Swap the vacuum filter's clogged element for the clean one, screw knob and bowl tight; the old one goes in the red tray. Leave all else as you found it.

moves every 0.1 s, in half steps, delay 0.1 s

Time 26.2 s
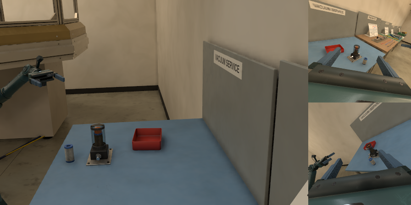C515 R357574520581508558551540424110e267628478 L374571620572514432431503428110e273606667

hold
B503502494
B510505479
B519509461
B526512447
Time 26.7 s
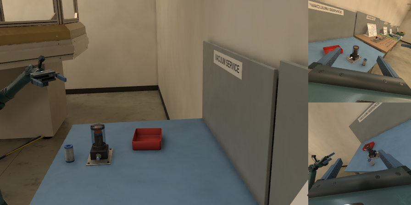C515 R358574515584508554546540421110e266628478 L381570614568513428427504432110e283606666

B528513443
B525512450
B517508466
hold
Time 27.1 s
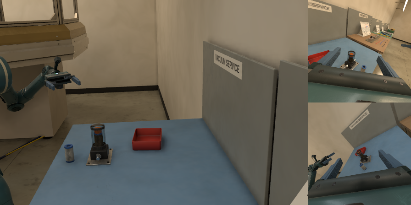C515 R362574503591509541535540415110e266628479 L399571597557514419418503443110e309606663

hold
hold
hold
hold
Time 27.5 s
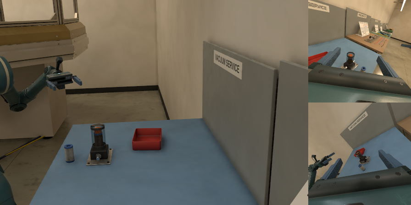C515 R362574503591508541535540415110e265628479 L399571597557514419418504443110e309606663

hold
hold
hold
L504500501501500498500
L510498500503500492500
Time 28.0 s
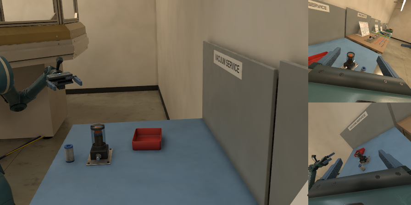C515 R362574503591508541535540415110e265628479 L399571597557514419418504443110e310606663

L519496501507500487500
L526496501507500483500
L533494499510502480500
L538494498512502477500
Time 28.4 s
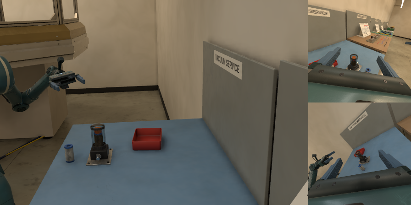C515 R362574503591508541535540415110e265628479 L405569597558511419419519445110e314606663

L546494498515500472500
L552494496519500467500e551508494
L556494491521502464500e557508492
L557496482524504463500e561504490
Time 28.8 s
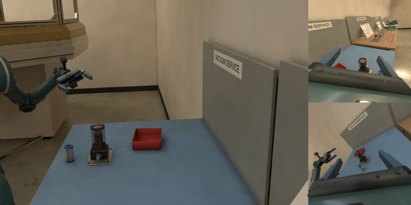C515 R362574503591508541535540415110e265628479 L415568596559508420425542449110e325607662

L556500474527508463500e565502488
L550504462527510465500e566504483
L542512449526516467500e567504479
L529516435524520470500e564504472
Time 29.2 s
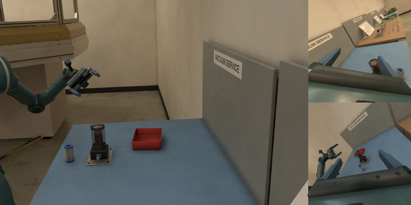C515 R362574503591508541535540415110e265628479 L426570587553509416437571468110e339608659

L518520424523526475500e564506469
L505522415525530476500e564504465
L495524408525534476500e564500462
L487522402524538473500e564496459
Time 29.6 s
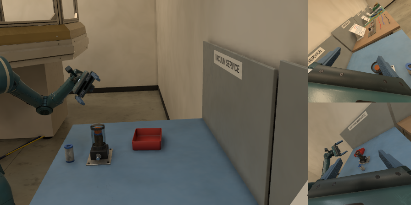C515 R362574503591508541535540415110e265628479 L427574571538515409446584491110e353609652

L481522403525542471500e566490459
L476520407528544468500e566484459
L472520409528544464500
L470520415527544463500
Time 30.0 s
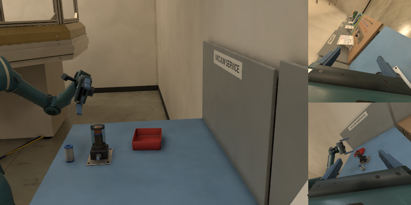C515 R362574503591508541535540415110e265628479 L423578551514527405469593522110e367605643

L470522425528546461500e560466461
L471524435529546459500e560458464
L474524447532546459500e556452466
L479524458532546459500e552448468
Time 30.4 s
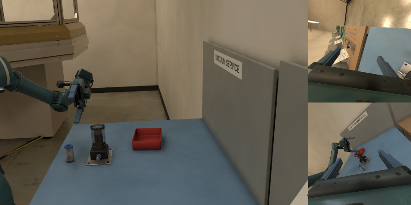C515 R362574503591508541535540415110e265628479 L417583537494546412508589546110e379597635

L485524470531544461500e547444472
L490524480531544461500e543442474
L496522492531544461500e538440478
L502520504531542463500e534438480
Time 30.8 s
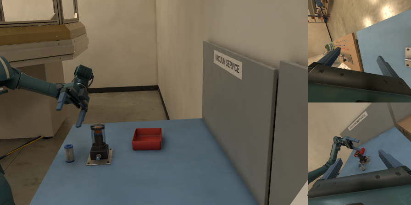C515 R362574503591508541535540415110e265628479 L415589532484571431553565554110e388585629

L511518515532538466500e528438485
L518514523530536468500e524436487
L522508531531536471500e519436491
L526504539530532475500e515440493
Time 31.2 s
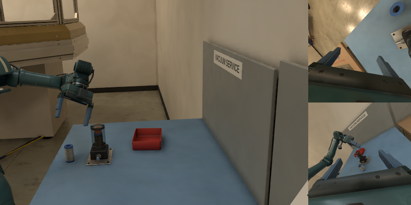C515 R362574503591508541535540415110e265628479 L418592537486585450576541550110e393572627

L530500544529530477500e512442494
L531496547530526479500e508446496
L531492549527524483500e506446499
L531488549525520486500e504452498
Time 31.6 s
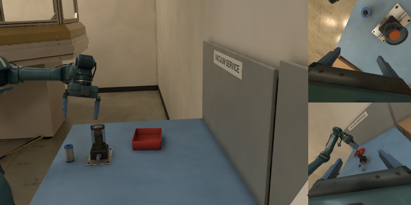C515 R362574503591508541535540415110e265628479 L425591548493596474591518538110e395560626

Re500498500 L530486551524518487500e502456501
L527484549523516489500e499456502
L523484546520514492500e497462505
L521484542516512494500e497470505
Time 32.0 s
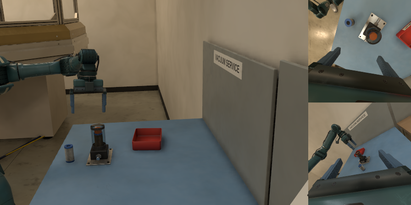C515 R362574503591508541535540415110e265628479 L430588557497599488595507530110e395552627

L518484540515510496500e495474507
L516486536513506495500e497476505
L512488528511506495500e498482503
L509490521508504499500e498484499
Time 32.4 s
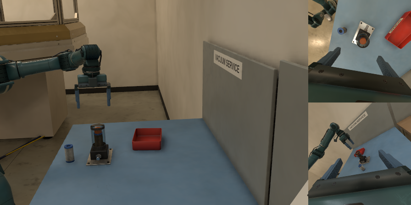C515 R362574503591508541535540415110e265628479 L434585565500600498597501524110e394547628

L507492515506502499500
L504496508
hold
hold
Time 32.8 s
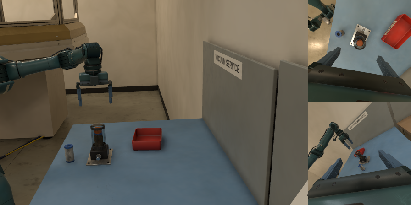C515 R362574503591508541535540415110e265628479 L435584566500600500597500524110e394545628

hold
L500508500500526500470
L499518502500552500500
L500530503500572500500
L500534503500584500500e500508503
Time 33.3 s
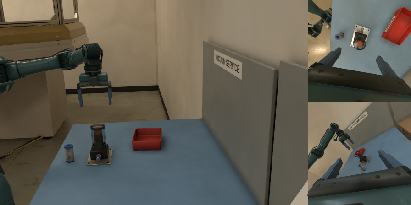C515 R362574503591508541535540415110e265628479 L434586566500600500600500500097e394547628

L502536501500592500500
L500534503500594500500
L500536503498594499500
L500536503498594499500
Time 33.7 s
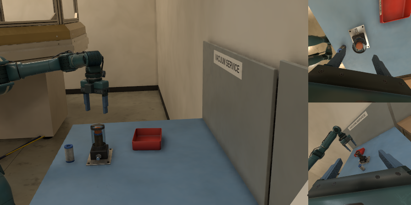C515 R362574503591508541535540415110e266629479 L435594567499600500579501439080e394550629

L500534500500594500500e498510506
L502532501500594500500e499508504
Re497498500 L502532501500588500500e499508504
L502532501498582499500
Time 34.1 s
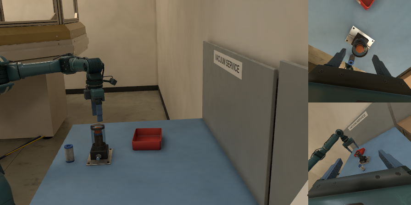C515 R362574503591508541535540415110e265628479 L435601567500600500523500403080e394552630

L500532500498584499500
L500534500500588500500
L499538502500592500500
L500536500500588500500e500510503
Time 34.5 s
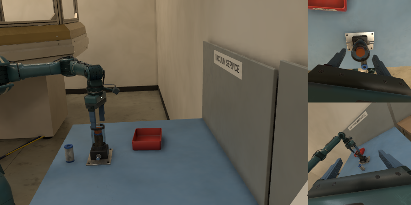C515 R362574503591508541535540415110e265628479 L435608567500600500462500407080e394556630

L500532500500564500500e499506502
L500526500498536499468
L500518500500516500500
hold
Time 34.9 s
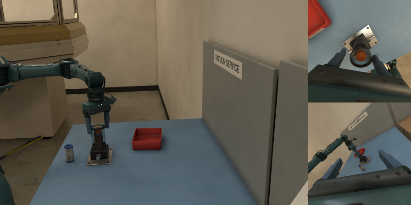C515 R362574503591508541535540415110e265628479 L435615567500600500429500430070e394557630

hold
hold
hold
hold
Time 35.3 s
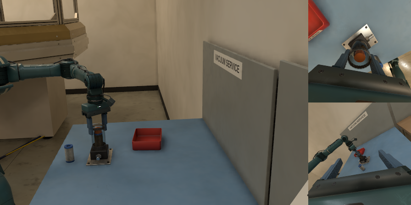C515 R362574503591508541535540415110e265628479 L434615567500600500428500431057e394557630

hold
L505500506500452500500
L505500506500406500500
L505500506501382498500
L505500506501380498500e500494503
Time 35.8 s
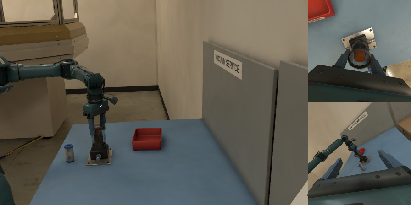C515 R362574502591508541535540415110e265628479 L434615567500600500471500404057e394558630

L505500506501382498500
L507500507501382498500
L507500507503382500500
L507500507503382500500e500498500
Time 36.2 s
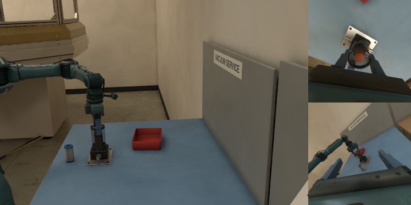C515 R362574502591508541535540415110e266628479 L434615566500600499550499414057e394558630

L507500507502382501500e500494500
L507500507502382501500
L506500509502382501500
L504500508502382501500
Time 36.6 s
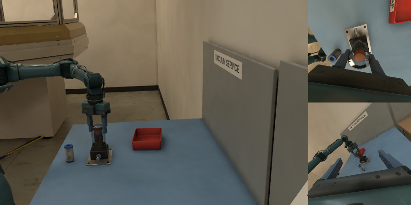C515 R362574502591508541535540415110e265628479 L434615566500600499598499479057e394557630

L504500508502384501500e501500498
L504500508502384501500e501498498
L504500508500382503500e501498498
L504500508500382503500e501500498
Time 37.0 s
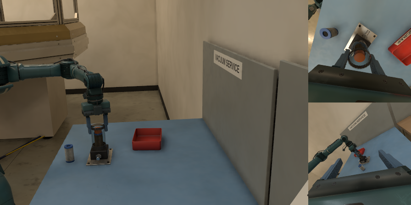C515 R362574502591508541535540415110e265628479 L434615566501600500582499557057e394557630

L504500508500382503500e500500500
L504500508500382503500e501500498
L504500508500382503500e500498500
L504500508499382502500e500496503
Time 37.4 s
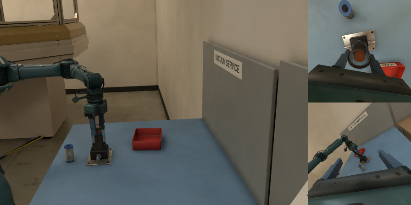C515 R362574502591508541535540415110e265628479 L434614567501600500514500599057e394557630

L504500508499384502500
L505500506499382502500
L505500506499382502500
L505500506499382502500
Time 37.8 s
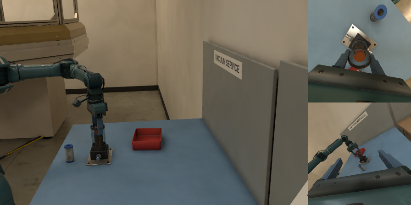C515 R362574503591508541535540415110e266628479 L434614567500600500430500571057e394557630

L505500506500382500500e499494504
L505500506500382500500
L505500506500382500500
L504500505500390500510
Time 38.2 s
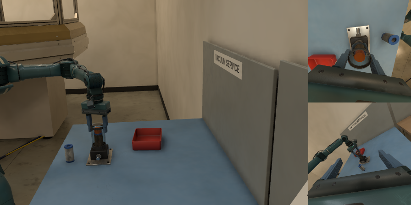C515 R362574503591508541535540415110e266628479 L434614567500600500400500507057e394557630

L502500504500428500500
L500500500500478500500
L497500498500540500500
L497500498500588500500e500496500
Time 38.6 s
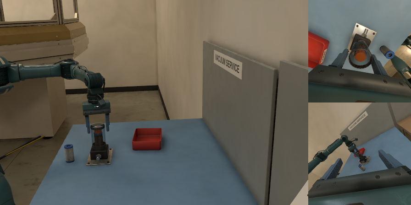C515 R362574503591508541535540415110e266628479 L434614567500600500401500488067e394558630

L500500500500610500500
L500500500500616500500
L500502500500616500500
L500500500499616502500e501498498
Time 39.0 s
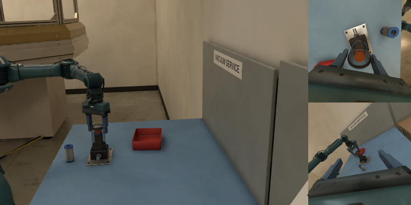C515 R362574503591508541535540415110e265628479 L434615567500600500423500564067e394558630

L500498500499616502500
L501498498500616500500
L500502500500616500500e501498498
L500500500500616500500
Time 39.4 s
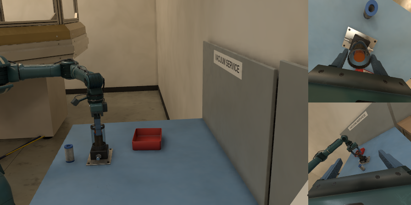C515 R362574503591508541535540415110e265628479 L434615567500600500506500600067e394557630

L500498500498616499500
L500500500500616500500
L500502500500616500500e501498498
L500500500500616500500
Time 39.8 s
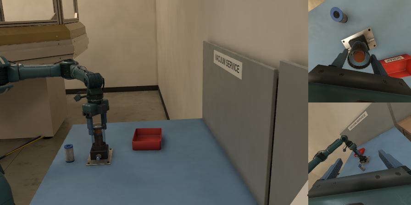C515 R362574503591508541535540415110e265628479 L434615567500600500578500562067e394558630

L500498500500616500500
L500500500500616500500e501500498
L500500500500616500500
L500500500500616500500
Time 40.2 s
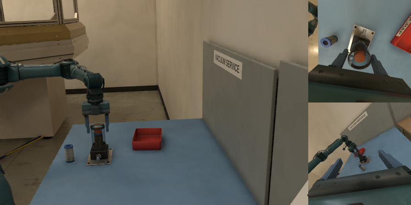C515 R362574503591508541535540415110e265628479 L434614567500600500600500494067e394557630

L500500500500616500500e501498498
L500500500500616500500
L500500500500616500500
L500502500500616500500e501500498
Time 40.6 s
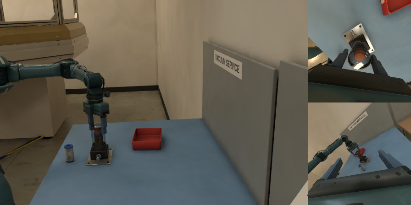C515 R362574503591508541535540415110e265628479 L434615567500600500554500416067e394558630

L500500500500616500500
L500498500500608500500
L500500500500570500500
hold
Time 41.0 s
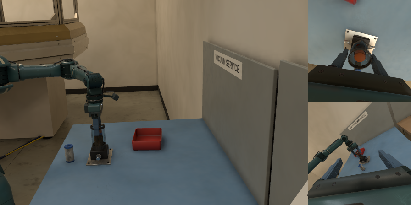C515 R362574503591508541535540415110e265628479 L434614567500600500496500400067e394558630

L500500500
L500500500500500500481
hold
hold
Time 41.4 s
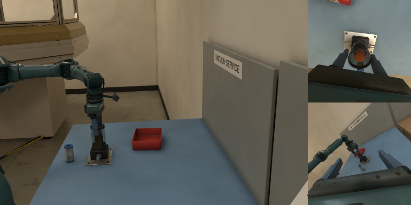C515 R362574503591508541535540415110e265628479 L434614567500600500494500400057e394558630

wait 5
L499500502
hold
hold
L500500503500454500500e500492503
L500500503500408500500
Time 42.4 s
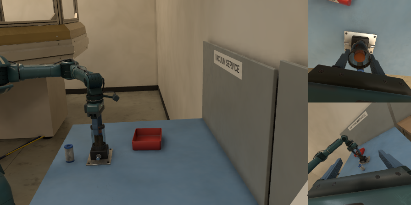C515 R362574503591508541535540415110e265628479 L434614567500600500506500400057e394557630

L500500503500384500500
L499500502500382500500
L499500502500382500500e500500500
L500500503500382500500
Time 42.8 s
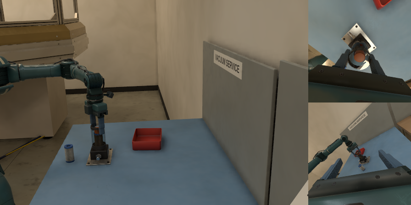C515 R362574503591508541535540415110e265628479 L434614567500600500577500436057e394557630

L500500503500382500500
L500500503500384500500e499496504
L500500503500384500500
L500500503500382500500
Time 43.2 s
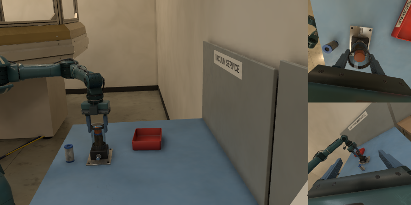C515 R362574503591508541535540415110e265628479 L434614567500600500599500515057e394557630

L499500504500382500500
L499500504500382500500e500496503
L500500503500384500500
L499500502502382501500
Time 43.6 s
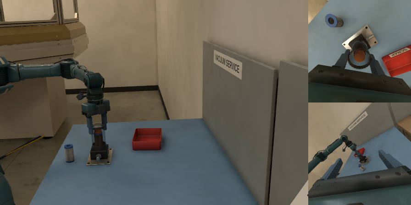C515 R362574502591508541535540415110e266628479 L434614567500600500555500583057e394557630

L499500502502382501500
L498500503502382501500
L499500504502384501500e500498500
L499500504502384501500
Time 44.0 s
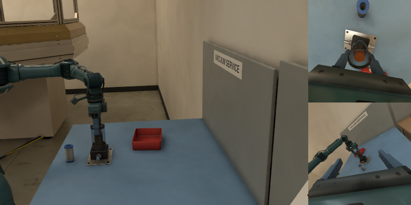C515 R362574503591508541535540415110e265628479 L434614567500600500475500597057e394558630

L498500503502384501500
L499500502502382501500e500498500
L499500502502382501500
L499500502502382501500
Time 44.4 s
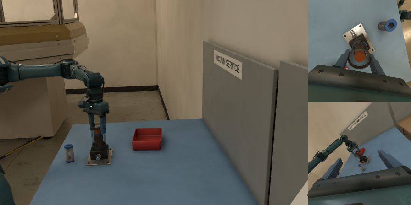C515 R362574503591508541535540415110e265628479 L434614567501600500407501536057e394557630

L498500503499384502500e500496503
L499500502499392502510
L499500502499430502500
L501500498500480500500
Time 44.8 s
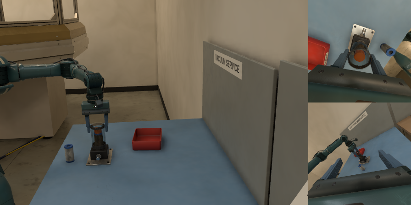C515 R362574503591508541535540415110e265628479 L434614567500600500403500477067e394557631

L501500498500542500500
L501500498500588500500
L502500501500612500500
L500502500500616500500e501496498
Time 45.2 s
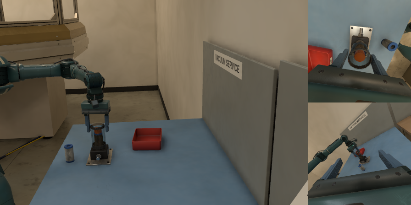C515 R362574503591508541535540415110e265628479 L434614567500600500404500526067e394558630

L500500500500616500500
L500498500500616500500
L500500500500616500500
L500502500500616500500e501500498
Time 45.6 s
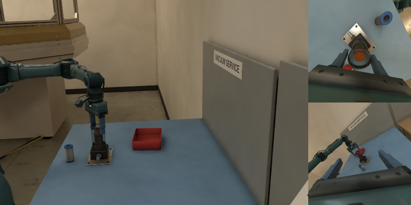C515 R362574503591508541535540415110e265628479 L434614567500600500455500589067e394558630

L500500500500616500500
L500498500500616500500
L500500500500616500500e501498498
L500500500500616500500
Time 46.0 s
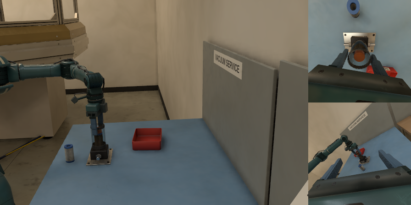C515 R362574503591508541535540415110e265628479 L434614567500600500536500593067e394557630

L500500500500616500500
L500500500500616500500e501500498
L500500500500616500500
L500500500500618500500
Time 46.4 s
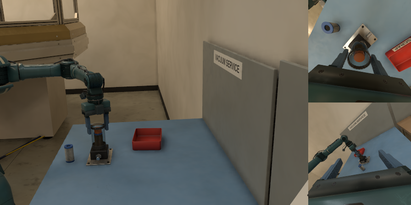C515 R362574503591508541535540415110e265628479 L434614567500600500594500535067e394557630

L500500500500616500500e501498498
L500500500500614500500
L500500500500616500500
L500502500500616500500e501500498
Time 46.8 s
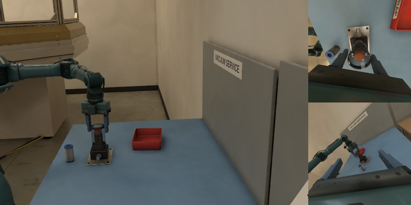C515 R362574503591508541535540415110e265628479 L434614567500600500589500454067e394558630

L500500500500616500500
L500498500500608500500
L500500500500570500500
hold
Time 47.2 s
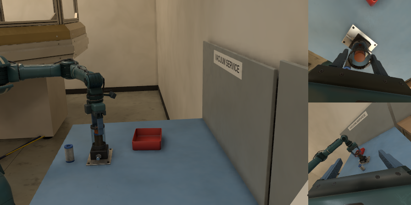C515 R362574503591508541535540415110e265628479 L434614567500600500536500407067e394558630

hold
L500500500500500500481
hold
hold
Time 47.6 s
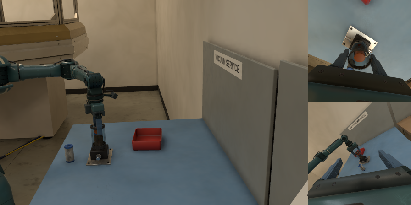C515 R362574503591508541535540415110e265628479 L434614567500600500535500406058e394558630

hold
hold
hold
L500500500500452500500e502490501
L500500500500406500500
